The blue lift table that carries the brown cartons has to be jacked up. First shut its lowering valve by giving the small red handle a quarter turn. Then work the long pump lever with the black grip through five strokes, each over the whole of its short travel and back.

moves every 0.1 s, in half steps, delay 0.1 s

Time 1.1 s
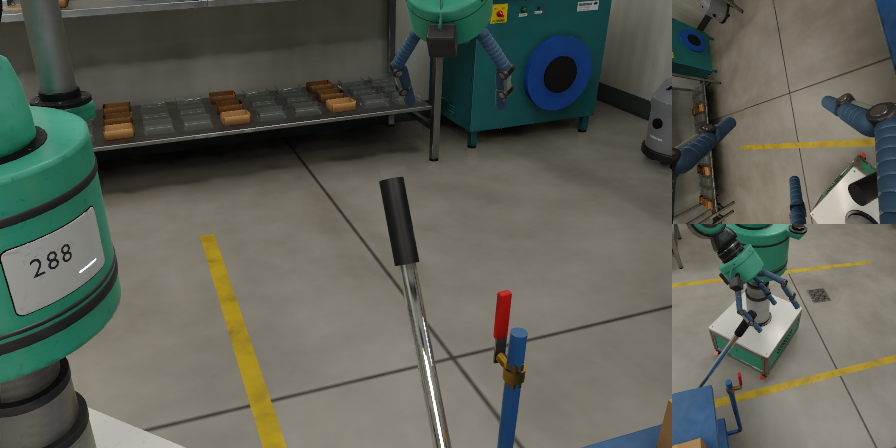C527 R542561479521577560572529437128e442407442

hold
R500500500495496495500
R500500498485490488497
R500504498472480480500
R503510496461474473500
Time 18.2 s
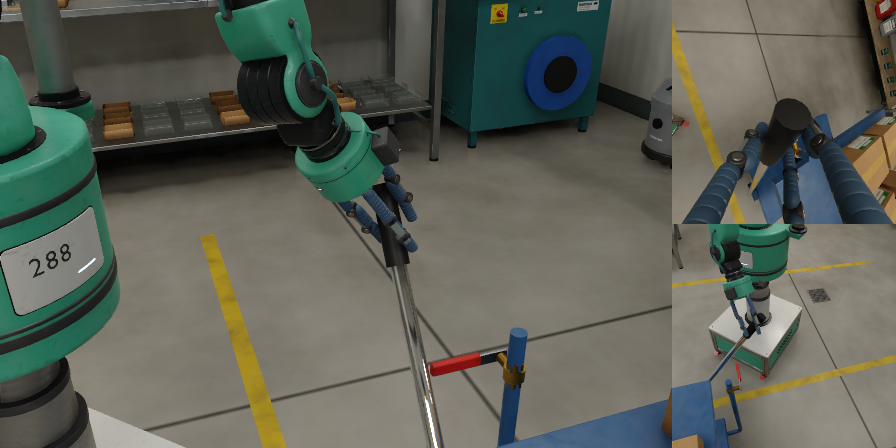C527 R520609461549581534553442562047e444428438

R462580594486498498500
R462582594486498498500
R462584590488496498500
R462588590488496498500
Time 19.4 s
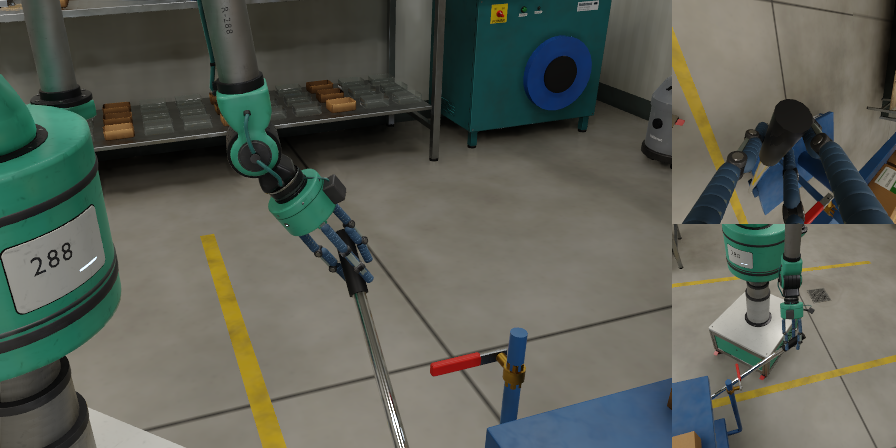C527 R507647500555583513549455575047e444462480

R510430437515498506500
R513428429515500506500
R514428425513500506500
R514430423513500508500
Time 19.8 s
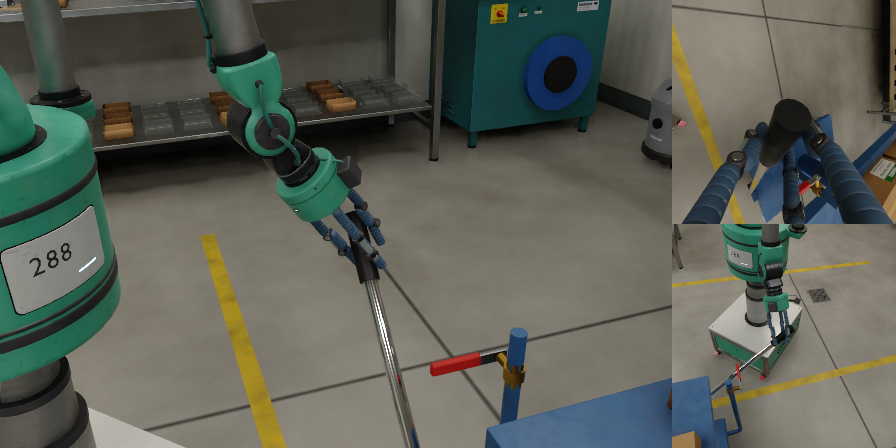C527 R512630486552582523550449570047e438449462

R514434421511500508500
R515436419511502506500
R517438417511502506500
R517442417511500506500
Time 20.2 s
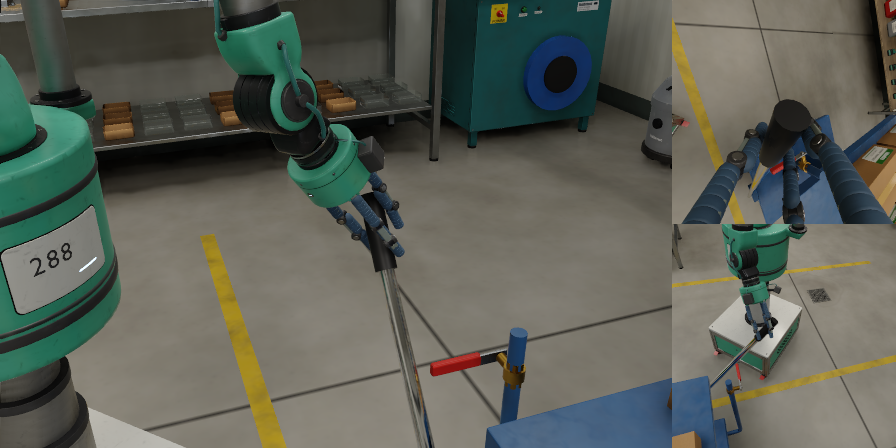C527 R518615468549581532552444564047e442434447

R514448421511500506500
R511460435510500503500
R504476456506500503500
R490506501500500502500
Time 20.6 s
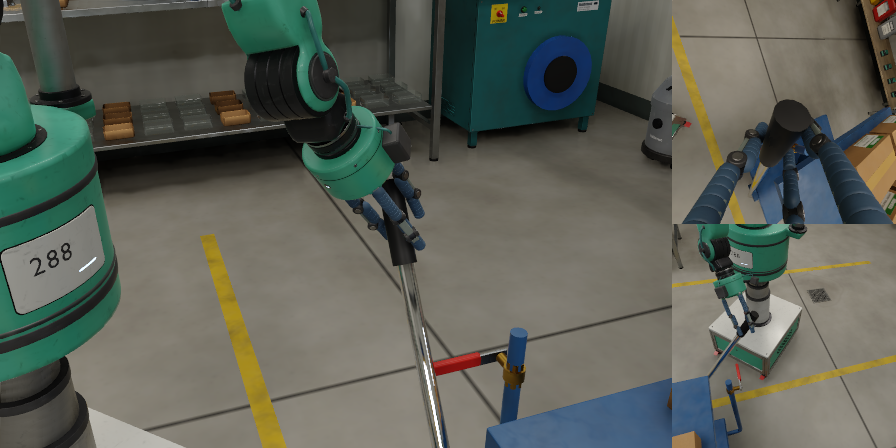C527 R522604454547580538553440560047e447424434

R476534541492502499500
R468556573488500498500
R462570588486500498500
R462576592486500498500
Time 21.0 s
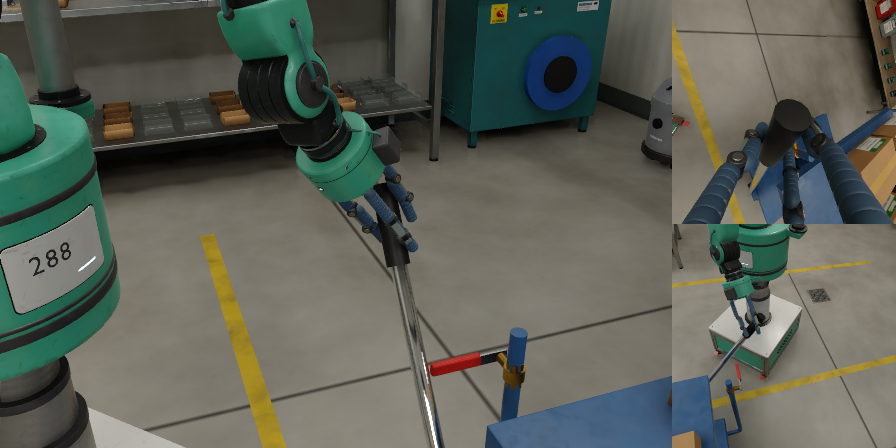C527 R520609461549581534553442562047e446427438

R462578592486498498500
R462582592488498498500
R462584592488496498500
R462586590488496498500
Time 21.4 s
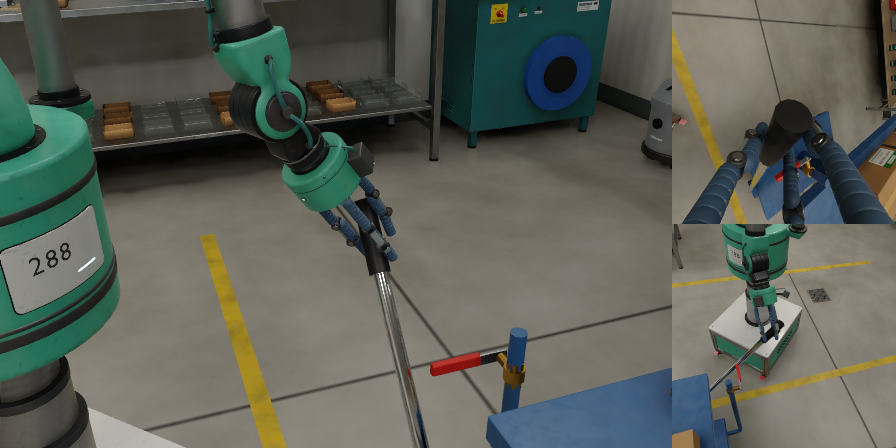C527 R514624479552582524552448568047e440439453

R463588586490496499500e518568577
R463588584490496499500
R466588578490496501500
R469576567494496501500
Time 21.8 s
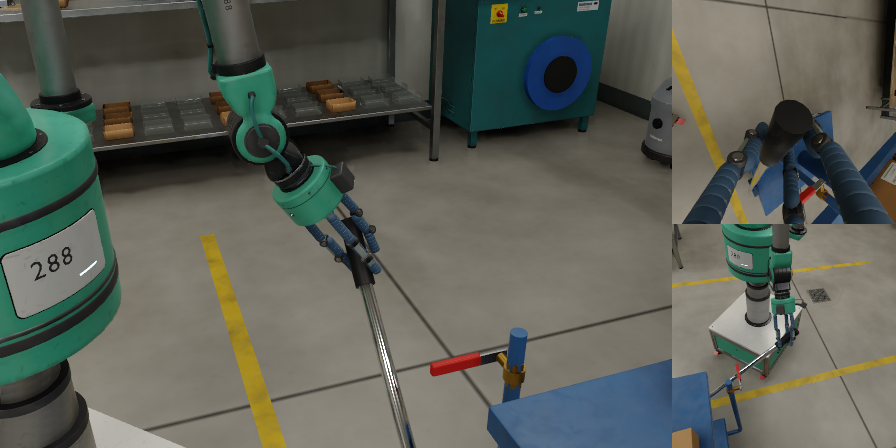C527 R510638493554583516551453572047e441453470

R473560551496496501500
R480540532
hold
hold
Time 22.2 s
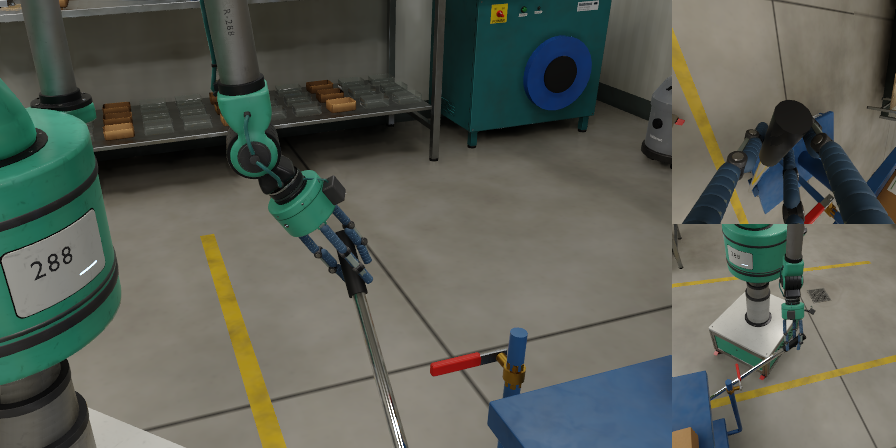C527 R507649502555583511550457575046e445462482

hold
R493488489508498503500
R500462468511498506500
R507438446513498506500
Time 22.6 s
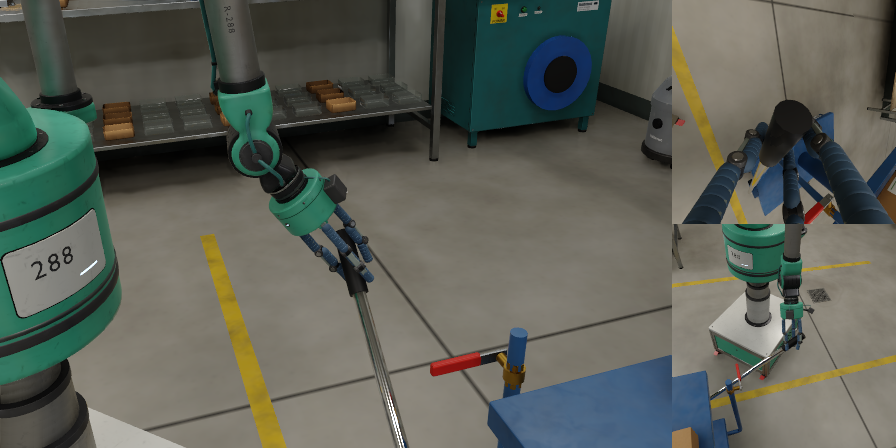C527 R508646500554583514549455574047e445461480

R508430437515498506500
R511428429515500506500
R512428425513500506500
R512432425513500508500
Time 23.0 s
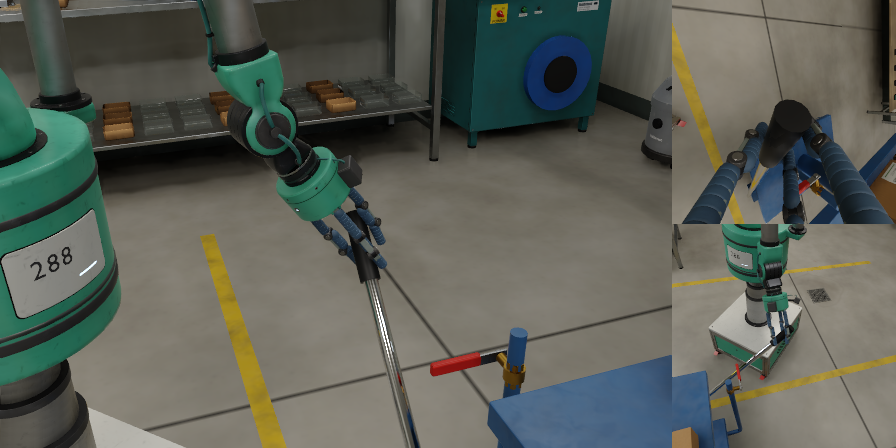C527 R512630485552582524550449570047e440448462

R514434421511500508500
R515438419511500506500
R515440417511502506500
R515444419511500506500
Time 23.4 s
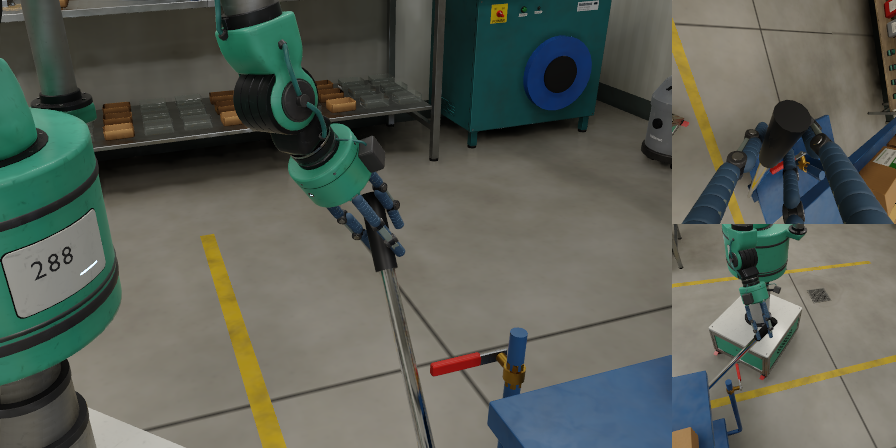C527 R518614468549581532552444564047e443434447

R514448421511500506500
R511460435509500505500
R504476454506500503500
R488508500500500502500e512498500
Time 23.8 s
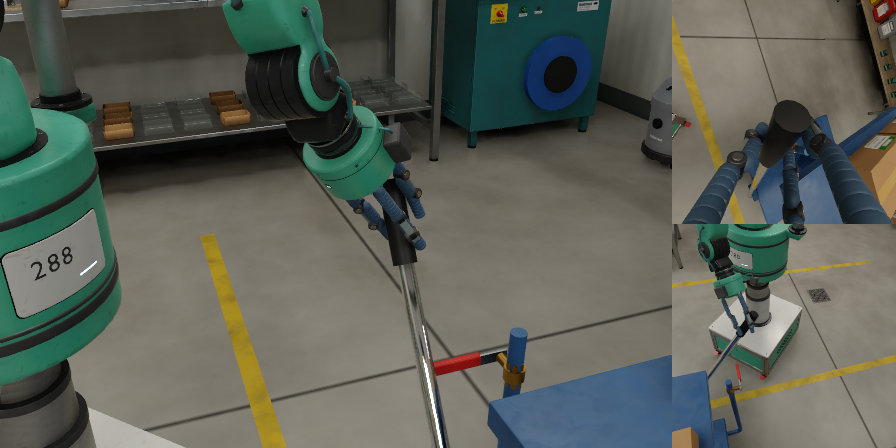C527 R523603452546580539554440560047e447424433

R476534541492502499500
R466558572488500498500
R460572590486500498500
R460576592486498498500
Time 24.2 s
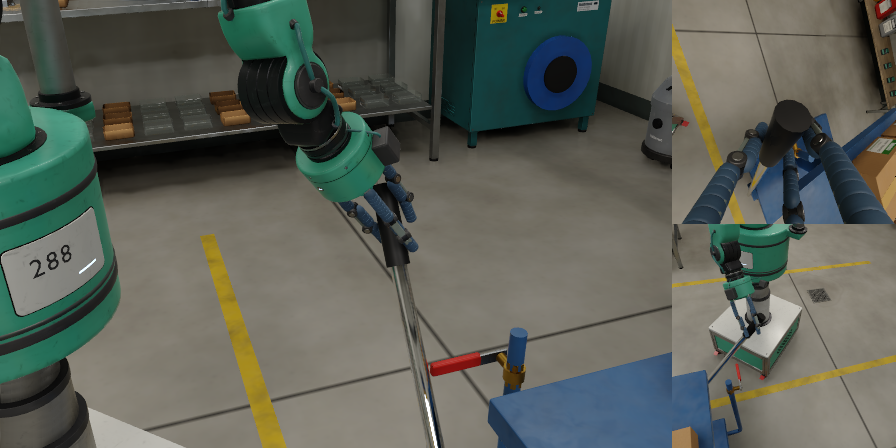C527 R520609461549580534553442562047e447427438

R460580594486498500500
R460582592488498500500
R460584590488496500500
R460588590488496500500
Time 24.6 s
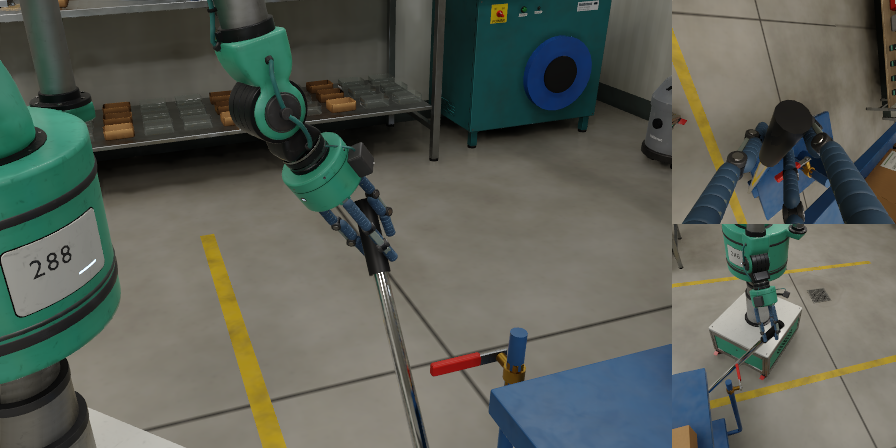C527 R514624479552582524552448568047e443439454

R460590588490496499500
R463590584490496499500
R463590580490496499500
R467578566494496499500
